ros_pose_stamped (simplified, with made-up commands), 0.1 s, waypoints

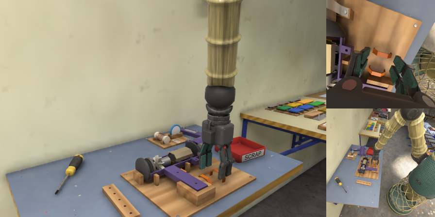R 468 -466 44, 0 -1 -100, -88 47 -1, 63. Base. Camera 344 240 411, 38 -89 -25, -92 -39 1
pose: {position: {x: 0.4675, y: -0.4660, z: 0.0440}, orientation: {x: 0.515, y: -0.857, z: 0.004, w: 0.001}}
gripper: {position: 0.0634}
base: {forward: 0.0000, left: 0.0000, turn_left: 0.000}

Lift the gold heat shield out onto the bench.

pose: {position: {x: 0.4717, y: -0.4671, z: 0.0797}, orientation: {x: 0.517, y: -0.856, z: 0.002, w: 0.003}}
gripper: {position: 0.0594}
base: {forward: 0.0000, left: 0.0000, turn_left: -0.001}
